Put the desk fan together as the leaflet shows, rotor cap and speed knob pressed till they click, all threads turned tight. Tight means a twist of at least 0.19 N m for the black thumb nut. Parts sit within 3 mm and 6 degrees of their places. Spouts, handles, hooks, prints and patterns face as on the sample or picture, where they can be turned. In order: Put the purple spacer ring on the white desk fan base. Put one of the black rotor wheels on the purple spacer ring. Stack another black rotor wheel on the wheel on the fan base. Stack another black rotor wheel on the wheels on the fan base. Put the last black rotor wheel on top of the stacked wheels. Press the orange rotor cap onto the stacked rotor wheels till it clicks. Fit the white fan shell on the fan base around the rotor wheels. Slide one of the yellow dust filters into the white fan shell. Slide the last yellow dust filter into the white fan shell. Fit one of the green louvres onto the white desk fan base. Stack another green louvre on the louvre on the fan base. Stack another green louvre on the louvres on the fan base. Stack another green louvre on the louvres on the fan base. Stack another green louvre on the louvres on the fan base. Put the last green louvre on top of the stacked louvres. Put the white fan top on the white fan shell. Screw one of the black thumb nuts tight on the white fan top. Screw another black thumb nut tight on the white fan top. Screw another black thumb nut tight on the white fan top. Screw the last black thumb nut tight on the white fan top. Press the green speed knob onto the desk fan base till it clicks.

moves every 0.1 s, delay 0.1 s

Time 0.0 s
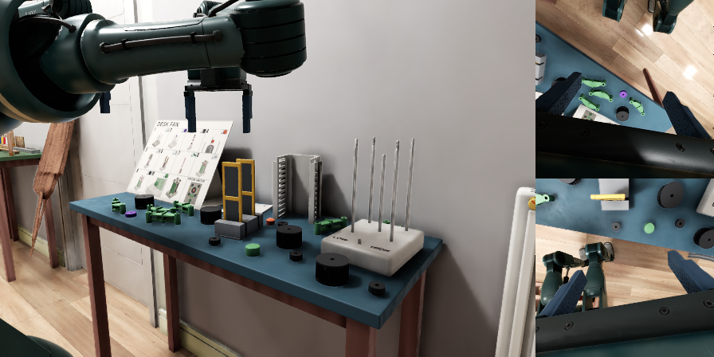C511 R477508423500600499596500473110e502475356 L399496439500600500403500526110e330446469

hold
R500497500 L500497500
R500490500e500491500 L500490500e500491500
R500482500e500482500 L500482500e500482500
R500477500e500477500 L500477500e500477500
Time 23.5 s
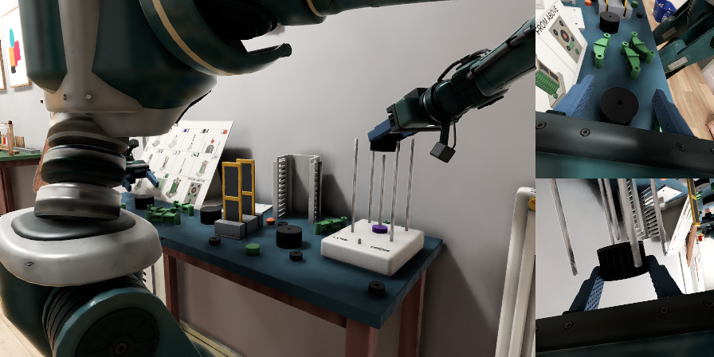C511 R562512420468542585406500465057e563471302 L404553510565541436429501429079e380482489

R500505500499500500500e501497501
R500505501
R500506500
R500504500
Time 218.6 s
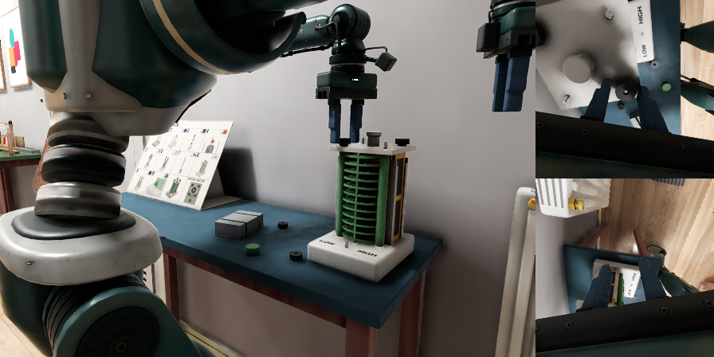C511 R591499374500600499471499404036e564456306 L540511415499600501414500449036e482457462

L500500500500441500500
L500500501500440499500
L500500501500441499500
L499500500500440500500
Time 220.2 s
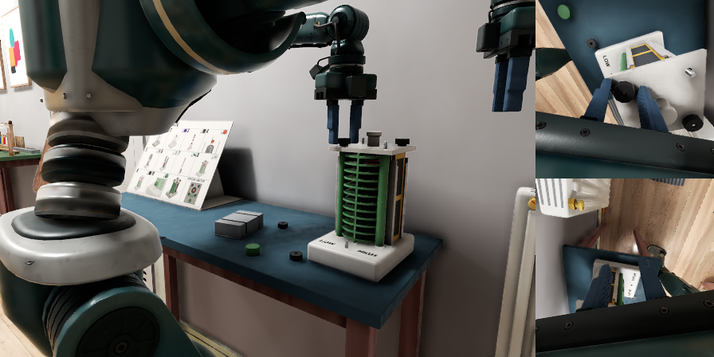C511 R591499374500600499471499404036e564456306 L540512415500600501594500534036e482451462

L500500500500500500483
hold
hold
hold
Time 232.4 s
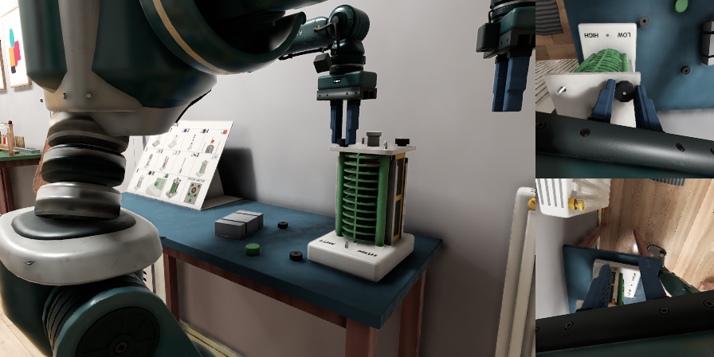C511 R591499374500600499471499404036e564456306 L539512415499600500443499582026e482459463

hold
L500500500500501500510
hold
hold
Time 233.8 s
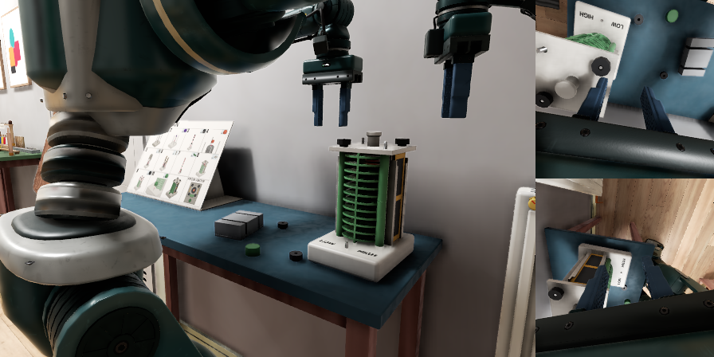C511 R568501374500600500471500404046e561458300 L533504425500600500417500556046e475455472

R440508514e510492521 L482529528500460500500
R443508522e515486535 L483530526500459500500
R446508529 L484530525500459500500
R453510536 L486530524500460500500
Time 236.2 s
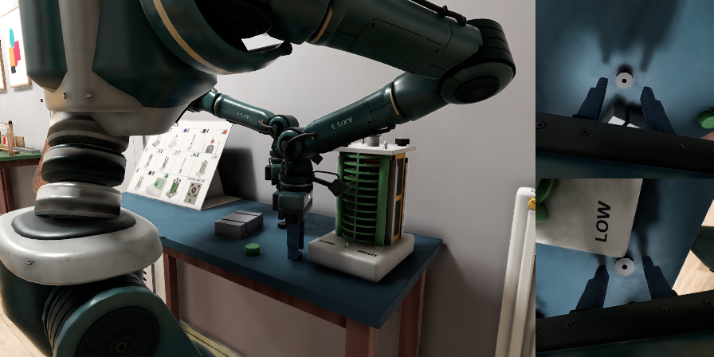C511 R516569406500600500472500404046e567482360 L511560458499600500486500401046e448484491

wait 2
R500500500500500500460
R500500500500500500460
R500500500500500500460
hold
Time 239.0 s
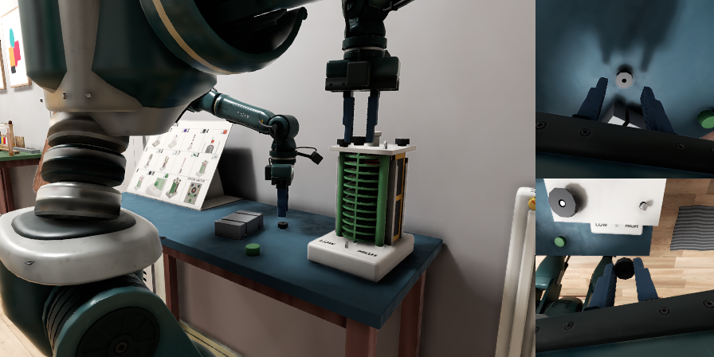C511 R543509390499600499593501462024e568449320 L511560458499600500486500401046e448484491

R529497523500481499500
R516509513500489499500
R506510505500495499500
hold
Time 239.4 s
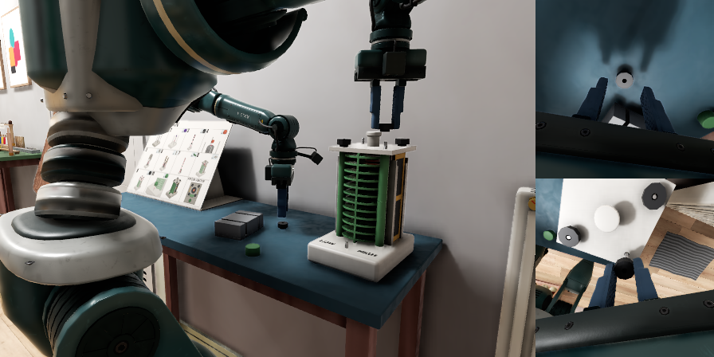C511 R555506399500600498600500490024e569449326 L511560458499600500486500401046e448484491

hold
hold
R500501499501498500500
R500502499501493500500
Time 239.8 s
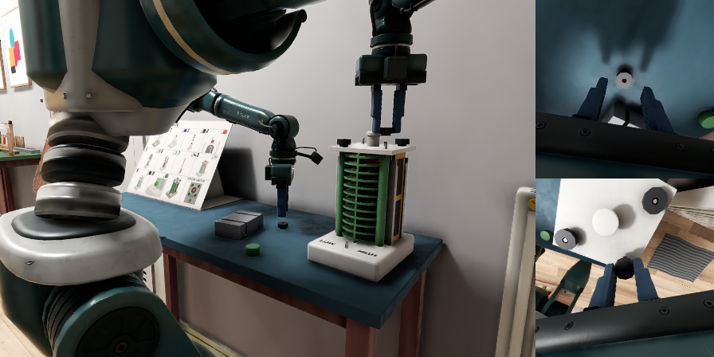C511 R556507400500600499600500492024e570450327 L511560458499600500486500401046e448484491

R499503499500489500500
R499503499500489500500
R500504499500491500500
R500504499
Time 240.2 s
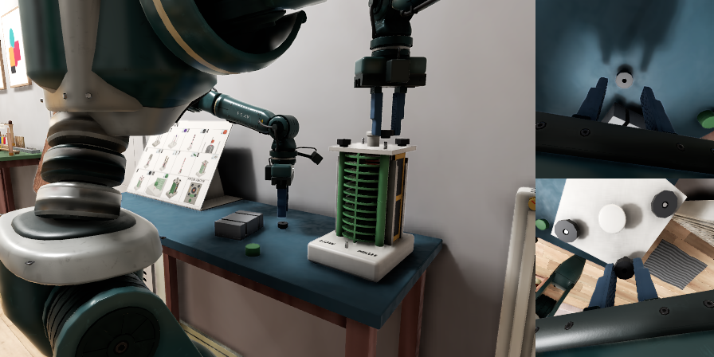C511 R556509399500600499600500506024e570450326 L511560458499600500486500401046e448484491

R500505500
R500506500
R500506500
R500505500
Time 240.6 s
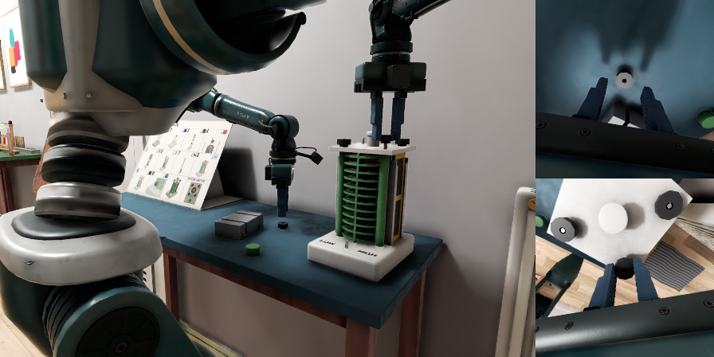C511 R556511399500600499600500509024e570452326 L511560458499600500486500401046e448484491

R500506500
R500506500
hold
hold
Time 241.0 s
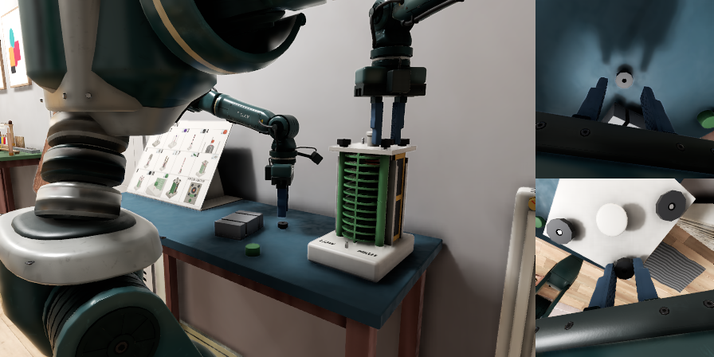C511 R556513399500600499600500508024e570452326 L511560458499600500486500401046e448484491

R499503500500504500500
R499502500500521500500
R499502500500537501500
R499502500500545501500
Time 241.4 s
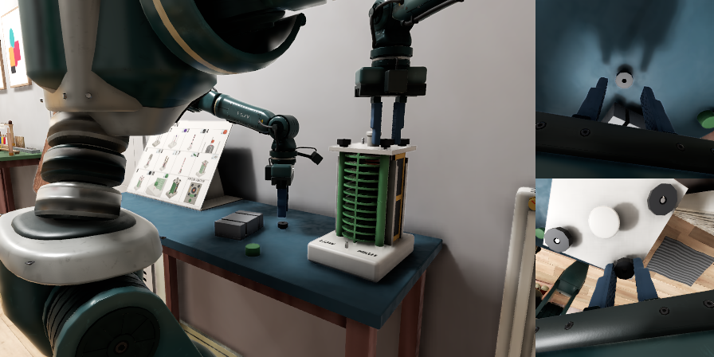C511 R556513399500600499599500488024e570452326 L511560458499600500486500401046e448484491

R499501500500547500500
R500501500500548501500
R500501500500547501500
R500501500500548500500
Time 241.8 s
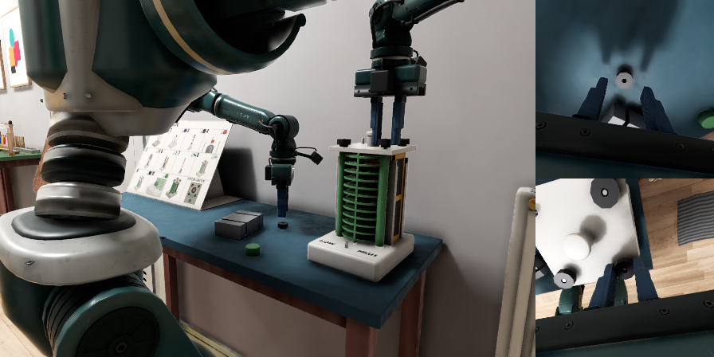C511 R556513399500600499570500428024e570453326 L511560458499600500486500401046e448484491

R500502500500547501500
R500502500500547501500
R500501500500547500500
R500501500500548500500
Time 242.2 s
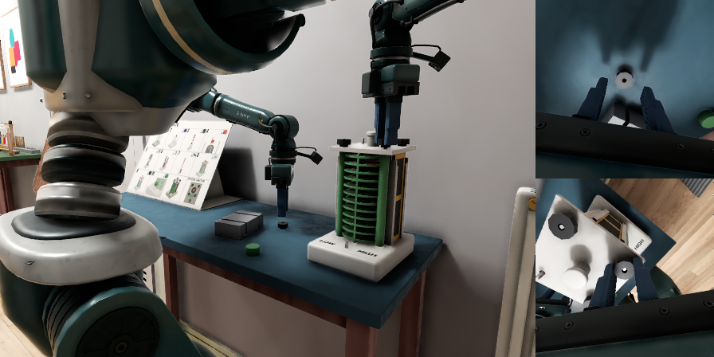C511 R556513399500600499507499400024e570453326 L511560458499600500486500401046e448484491

R500502500500547501500
R500502499500547501500
R500501499500547500500
R500501499500547500500
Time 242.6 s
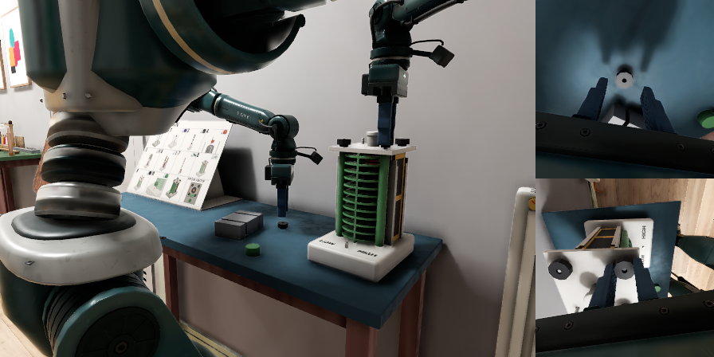C511 R556513399500600499442500418024e570453326 L511560458499600500486500401046e448484491

R500502499500547500500
R500502499500547500500
R500502499500547501500
R500501499500547500500
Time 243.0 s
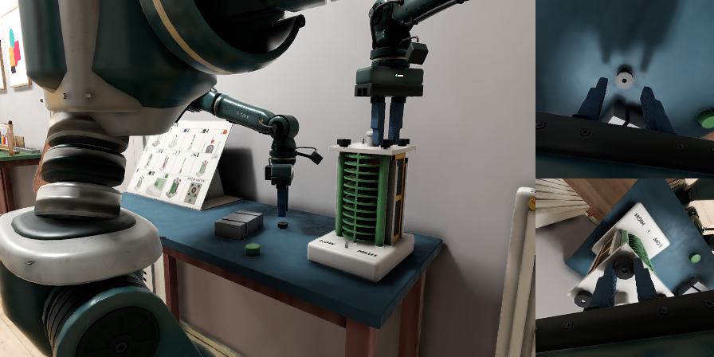C511 R556513399500600500403500474024e570453326 L511560458499600500486500401046e448484491

R500501499500547500500
R500501499500547501500
R500502499500546500500
R499501499500546501500
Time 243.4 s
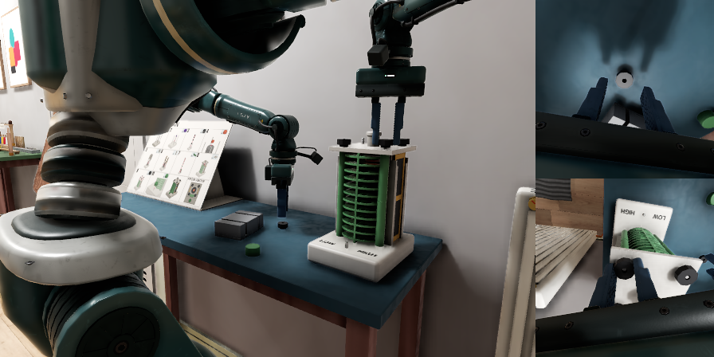C511 R556513399500600500409500542024e570454326 L511560458499600500486500401046e448484491

R499502499500547501500
R499502499500547501500
R499502499500547501500
R499501499500547501500
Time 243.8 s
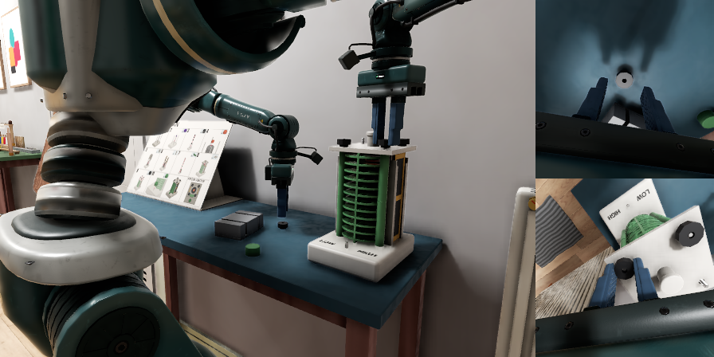C511 R556513399501600500456500590024e570454326 L511560458499600500486500401046e448484491

R499502499500546501500
R499502499500546501500
R499502499500547501500
R499501499500547501500
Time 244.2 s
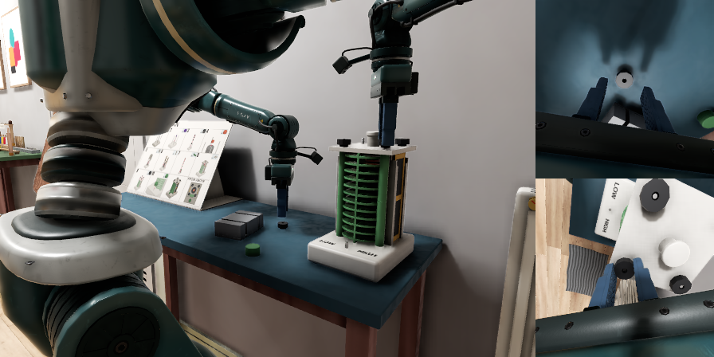C511 R556513399501600499523500597024e570454326 L511560458499600500486500401046e448484491

R499501499501547501500
R499502500501547501500
R499501500501546501500
R499501500501534501500
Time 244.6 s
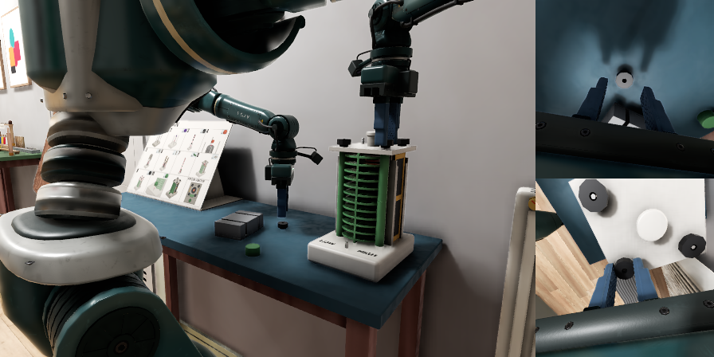C511 R556513399501600499580500559024e570454326 L511560458499600500486500401046e448484491

R499501500501516501500
hold
hold
R499501500500499501512
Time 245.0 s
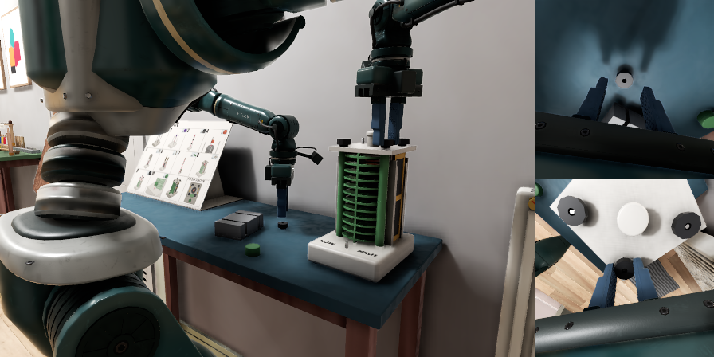C511 R556513399500600500592500540024e570454326 L511560458499600500486500401046e448484491

hold
hold
R500500500501500500500
R500500500501497500500
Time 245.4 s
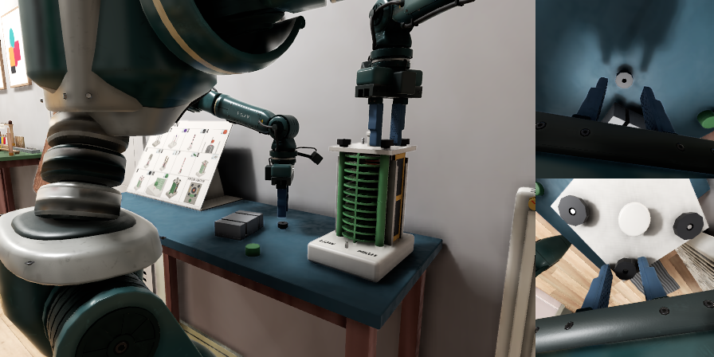C511 R556513399500600499592501540036e570454326 L511560458499600500486500401046e448484491

R500500500500484500500
R500500500500469499500e500499500
R500500500500455499500
R500500500500445500500
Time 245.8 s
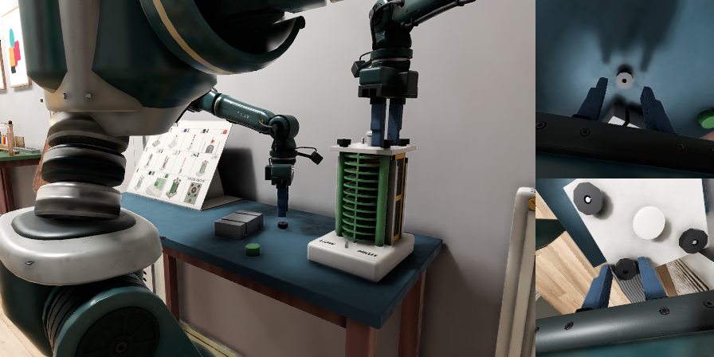C511 R556513399500600500575500567036e570454326 L511560458499600500486500401046e448484491

R500500500500441500500e500501500
R500500500500441500500
R500500500500441500500
R500500500500440500500
